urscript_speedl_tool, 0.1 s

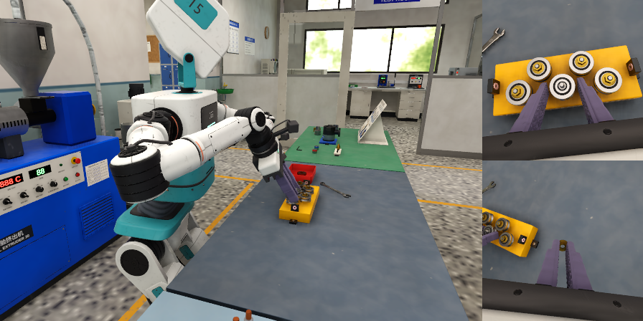R 142 338 815, 47 84 27, -8 34 -94, 12. L 201 440 1103, 54 82 -19, -34 0 -94, 51. Base. Camera 497, 0 28 96, 100 0 0

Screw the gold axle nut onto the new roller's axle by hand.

speedl(in_tool([-0.003, -0.036, 0.024, -0.06, -0.11, -0.09]), a=5) # right
rq_move(255) # right
speedl(in_tool([0.017, -0.001, -0.022, 0.00, 0.00, 0.00]), a=5) # left
rq_move(139) # left
set_base([0.000, 0.000, 0.00])
